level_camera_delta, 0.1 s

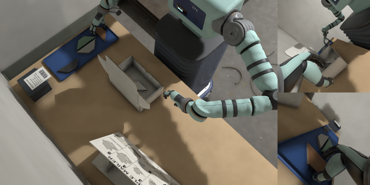R -212 1374 986, -2 100 -2, -73 -3 -68, 54, tips 13 6 105, 18 73 105, 3 73 105. L 157 1241 509, -19 97 17, 71 26 -66, 40, tips 12 -13 105, 17 -66 105, 3 -65 105. Base. Camera 2194, 1 92 40, 100 -1 0

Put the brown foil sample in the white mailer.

R500503500500500500499t500500499i500499500m500500500 L500500500500500500501t500500500i500500500m500499500 B500500500
